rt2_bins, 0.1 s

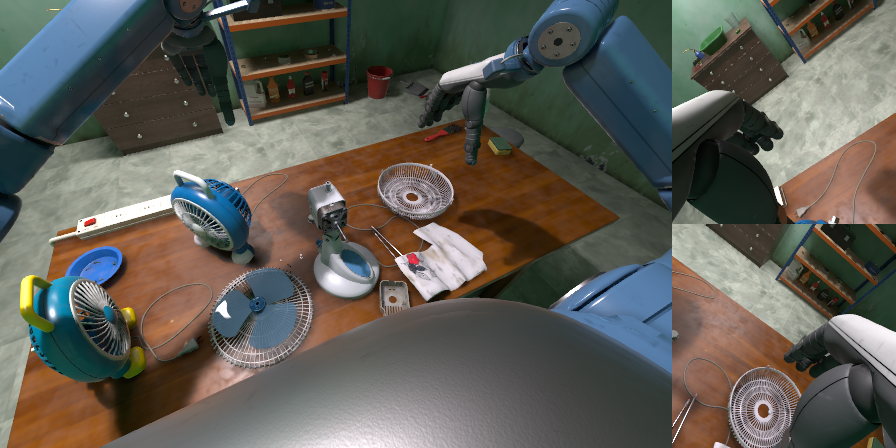R 533 -502 395, 0 0 -100, 100 0 0, 136, tips 21 -15 175, 30 148 177, 6 149 178, -18 150 173, -40 147 146. L 832 -59 437, 0 0 -100, -100 0 0, 136, tips 21 15 175, 29 -149 177, 6 -142 178, -18 -147 173, -40 -147 146. Camera 128 -36 759, 58 -27 -77, -42 -91 0

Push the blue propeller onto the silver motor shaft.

0 128 128 128 128 128 128 0 128 128 128 128 128 128 128 128 128 128 128 128 128 128 128 128 128 128 128 128 128 63 128 128 128 126 128 127 130 146 102 130 150 102 133 164 116
